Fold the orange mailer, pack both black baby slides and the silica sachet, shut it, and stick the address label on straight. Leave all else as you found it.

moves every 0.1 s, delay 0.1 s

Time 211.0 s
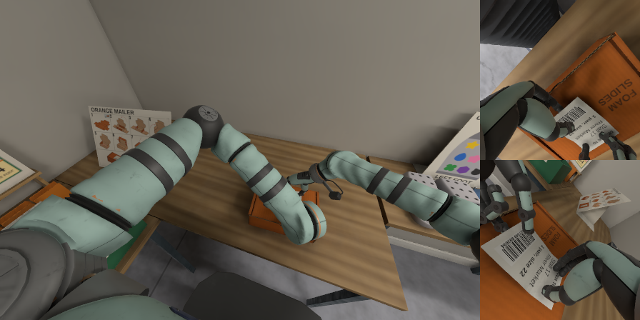C545 R546627332500600500406500534026t515519604i518558605m504559604e606571266 L538623311527546584501412548008t513474604i513444605m506464558e478547323

L495498484i500501499m500499503
L492496480i500502499
L489494482501501501500i500503500m500500502
L482493487505502503500i500503501
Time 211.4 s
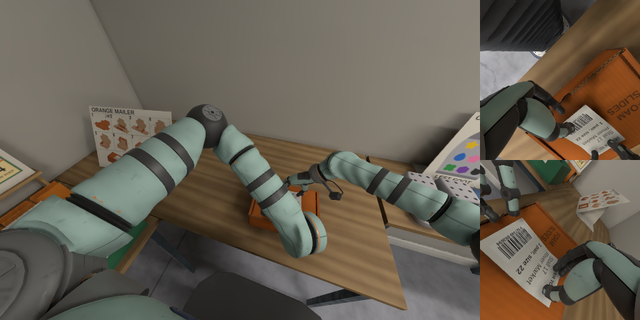C545 R546627333499600500406499535026t515520604i518558605m503559605e607571267 L535622305527546584502412548008t513475604i513444604m506463561e480546322

Ri500503500 L473491490508503504500
L469491491510503504500
Rt498498501 L470491493510503504500
L481494496506501503500
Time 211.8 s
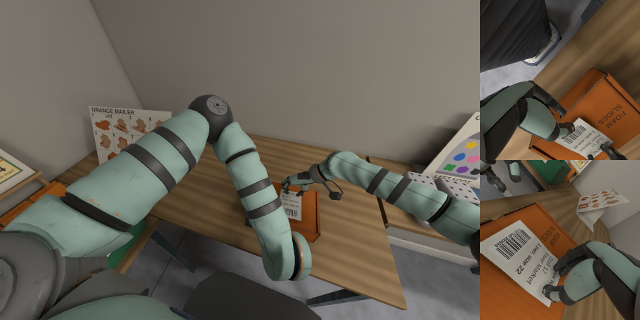C545 R546627333500600500406499535026t515520604i518559605m503559604e607572267 L524619300529537588508407536007t513475604i513447605m506464563e483540321

hold
L499499501
hold
hold
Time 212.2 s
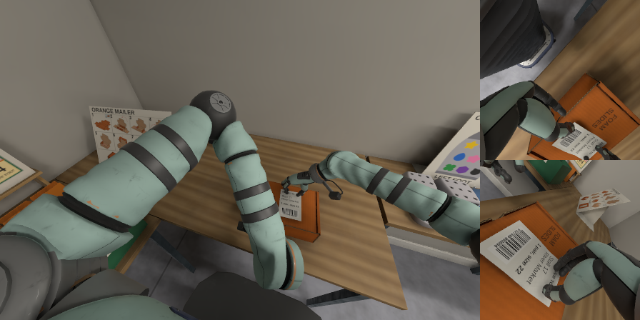C545 R546627333500600500406500535027t515520604i518559605m503559605e606571267 L520618300529534589510406533007t513475604i513447605m506464563e485538319

hold
L500500501
hold
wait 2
R500499500500499500500
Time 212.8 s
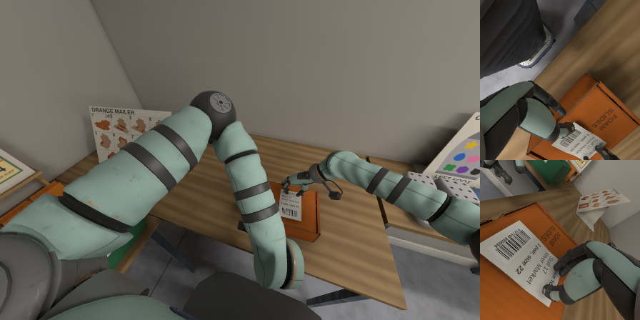C545 R546627333500600500406500535027t515520604i518559605m503559605e607571267 L521618300529534589510406533007t513475604i513447605m506464563e485538319

R499493498
R496492489
R493495478500499500500t499499500m500501500
R491497474
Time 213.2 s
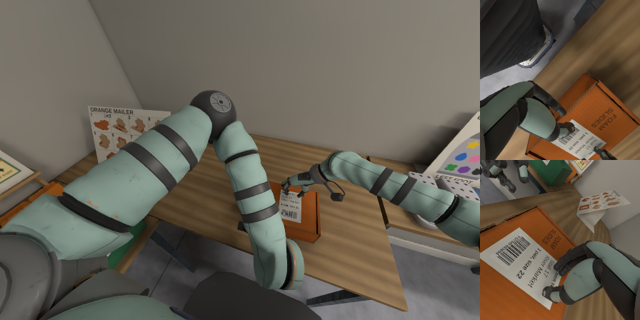C546 R545626329500600500406500534030t513518605i518561605m503560605e608570265 L520618299529535589510406533007t513475604i513447605m506464563e485538318

R494498483t500499500
hold
R499500499
hold
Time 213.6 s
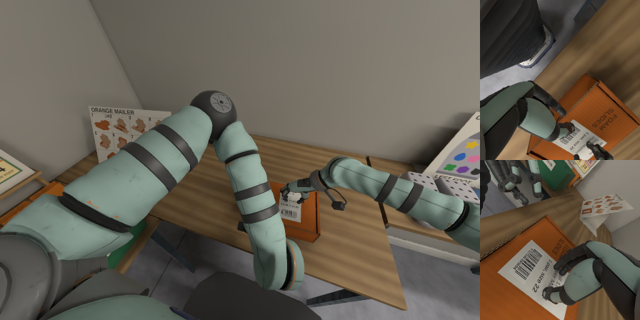C545 R543625324500600500406500533031t513518605i518561605m503561605e611570263 L520618300529534589510406533007t513475604i513447605m506464563e485538319

hold
hold
R497498493 L499498498
R495499489 L498498497
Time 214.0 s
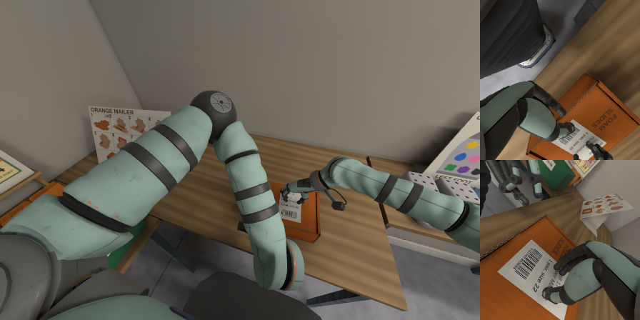C545 R543625323500600500406500533031t513518605i518561605m503561605e611570262 L520618300529534589510406533007t513475604i513447605m506464563e485538318

R496502493 L498499498501501500500
R498505498
R499506500 L499499499500500500500
R499506500
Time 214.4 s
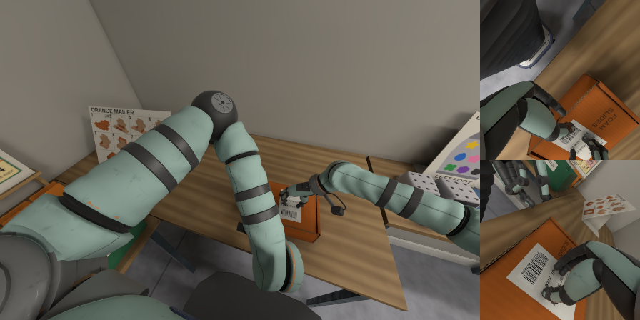C545 R542627321500600500406500533031t513518605i518561605m503561605e611570262 L520618299530534589511406532007t513475604i513447605m506464563e486538318

R499504499
hold
hold
Rm500501501
hold
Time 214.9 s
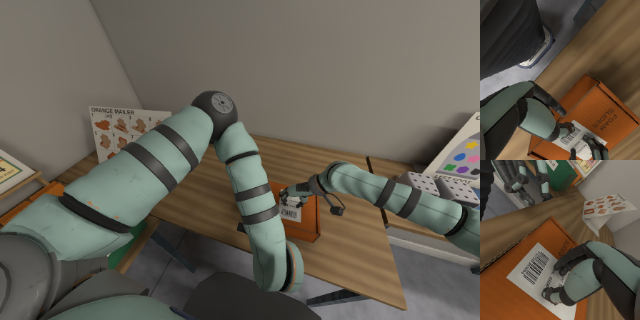C545 R542628322500600500406500533031t513517605i518561605m503560605e611571262 L520618299529534589511406532007t513475604i513447605m506464563e486538318

Rt500501500
Rm500502501
R499503499
R499497499
R499492496
R494492482
R489496470m500499500
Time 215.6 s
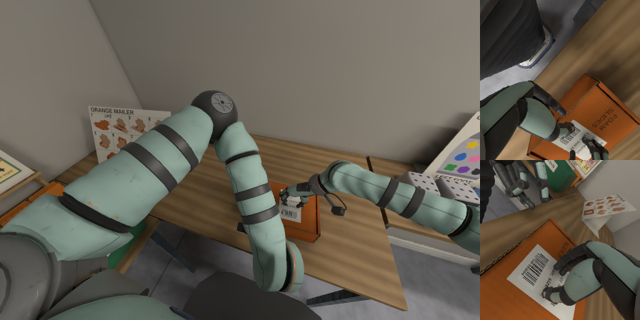C546 R541626319500600500406500533031t513518605i518561605m503562606e611570261 L520618299529534589511406532007t513475604i513447605m506464563e486538318

R492501477
R497505491
R499507499
R499507501
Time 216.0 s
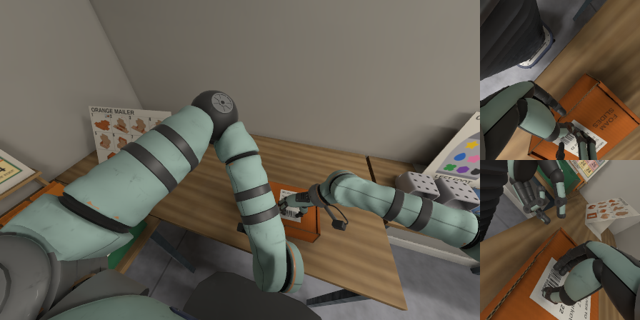C545 R539627312500600500406500533031t513518605i518561605m503561606e614570258 L520618299529534589511406532007t513475604i513447605m506464563e486538318

hold
hold
Rm500502500
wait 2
Rt499500500m500502501
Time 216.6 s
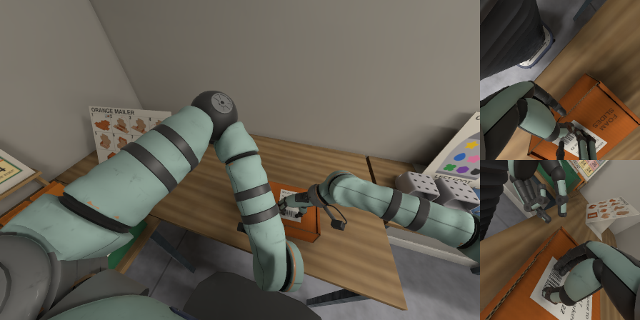C545 R539628313500600500406500533031t513518604i518561605m504561605e614571259 L520618299529534589511406532007t513475604i513447605m506464563e486538318

L499499500
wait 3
Ri500501501
hold
Rm499502502 L498498500
hold
Rt499499500i499502500 L499499500
Rm500503501
R500502500t499497500i500505500m500506501 Lt500503500i500497500
R501493499t499491500i500511500m500513501 Lt500508500i500492500
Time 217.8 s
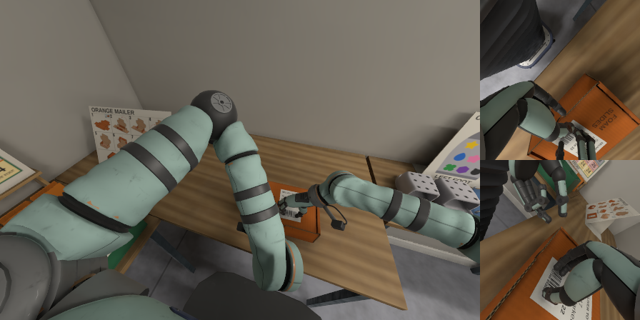C545 R539628313500600500406500533031t513517604i517561605m503560605e614571259 L520618300529534589511406532007t513475604i513447605m506464563e486538319

R503483498500501500500t499485500i500516499m500518500 Lt500514500i500487500
R513476494500504500500t500490500i500509499m500510499 Lt500516500i500484500
R525476489500507500500t501496500i500502500m500501499 Lt500512500
R533478486500509500500
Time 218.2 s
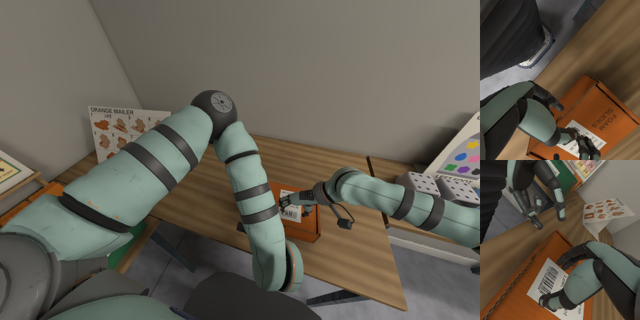C546 R542622311500600500407500536057t512506604i517574605m503576605e617567255 L520618299529534589511406532025t513487605i513434606m506464563e486538318

R539480484500510500500
R541482484499510500500
R540482484499510500500
R540482484499511499500
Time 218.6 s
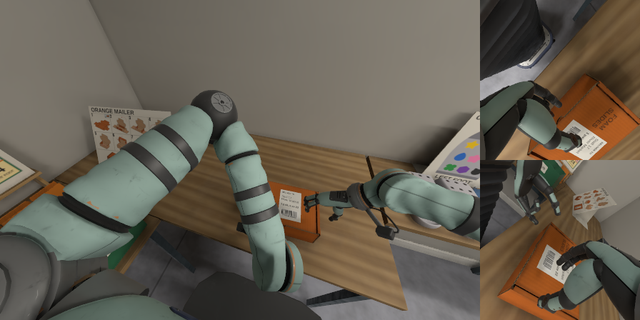C545 R559613305500600501413499549055t513506604i517573605m503573605e627558241 L520618299529534589511406532035t512493605i513428605m506464563e485538318

R537483485499510499500
R522489491500506500500
R507496497
R500499500
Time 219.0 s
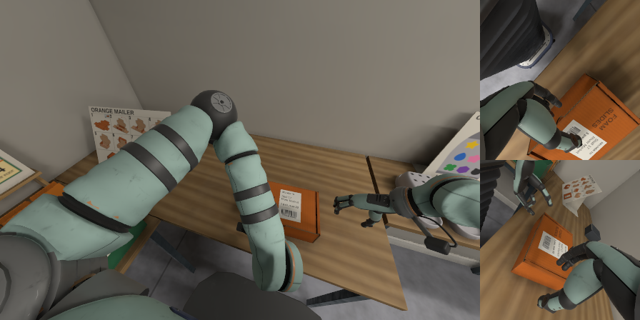C545 R574607299500600501421499561055t513506604i517573605m503573605e631550226 L520618299529534589511406532035t512494605i513428605m506464563e485538319

hold
hold
hold
R498498498 L499498498
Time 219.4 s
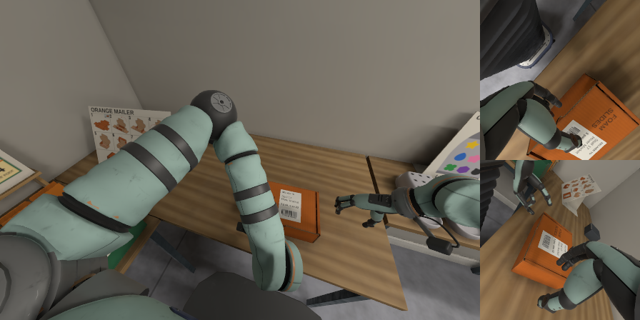C545 R574607299500600500421500561055t513506604i517573605m503573605e631549225 L520618299529534589511406532035t512494605i513428605m506464563e485538318

R497498499
hold
L498499499
hold
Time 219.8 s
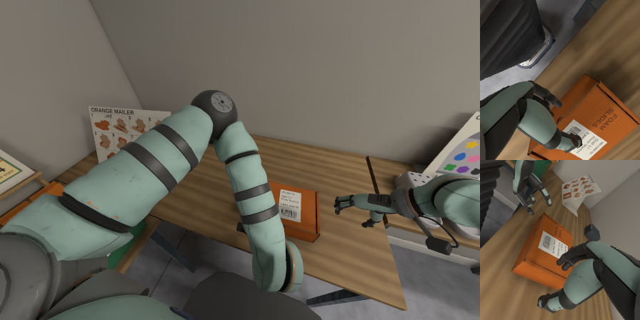C545 R574607299500600500421500561055t513506604i517573605m503573605e631550226 L520618299529534589511406532035t512494605i513428605m506464563e485538318

L499499499
L499487499
L499466499
L499453499
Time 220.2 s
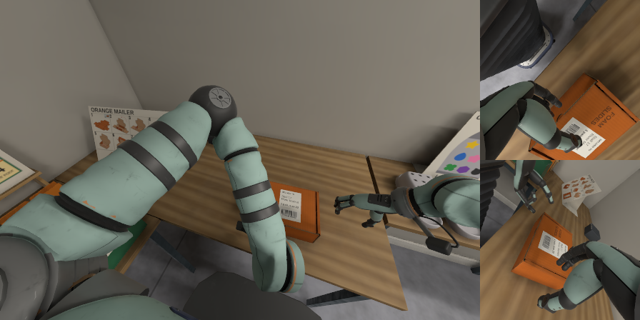C545 R574607299500600500421500561055t513506604i517573605m503573605e631549226 L520613299529534589511406532035t512494605i513428605m506464563e485535318

L499449500e482459498
L498460500
L498481500
hold
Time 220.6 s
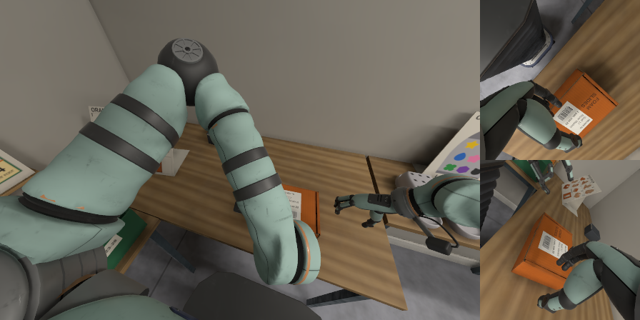C545 R574607299500600500421500561055t513506604i517573605m503573605e631550226 L520595299530534589511406533035t513494605i513428605m506464563e479519317

hold
hold
hold
hold
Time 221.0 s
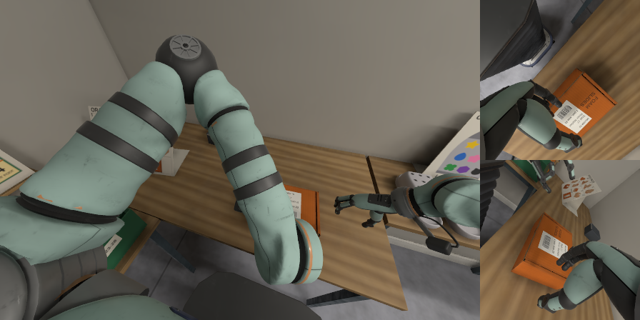C545 R574607299500600500421500561055t513506604i517573605m503573605e631550226 L520595299529534589511406532035t513494605i513428605m506464563e479518316

hold
hold
hold
hold
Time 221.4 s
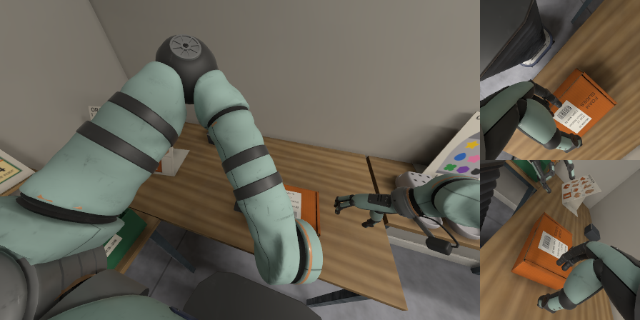C545 R574607299500600500421500561055t513506604i517573605m503573605e631549226 L520595299529534589511406532035t512494605i513428605m506464563e479518316

hold
hold
hold
hold
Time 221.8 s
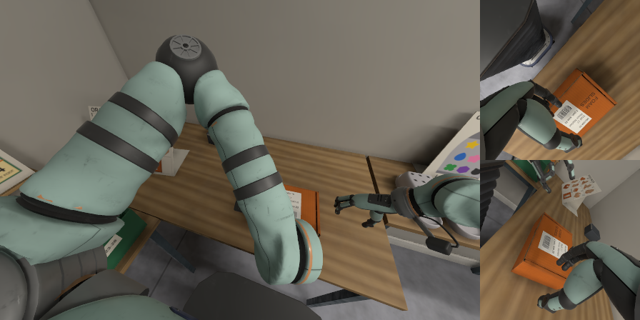C545 R574607299500600500421500561055t513506604i517573605m503573605e631549226 L520595299529534589511406532035t513494605i513428605m506464563e479518316

done
